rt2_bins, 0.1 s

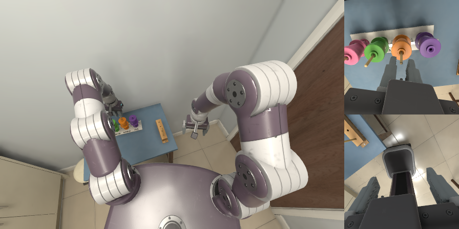R 341 -78 290, 0 0 -100, 0 -100 0, 94. L 478 401 185, 0 0 -100, 6 -100 0, 22. Base. Camera 14 8 922, 56 5 -83, 9 -100 0

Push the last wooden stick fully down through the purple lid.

0 128 128 128 128 128 128 0 126 118 137 128 128 128 196 128 128 128
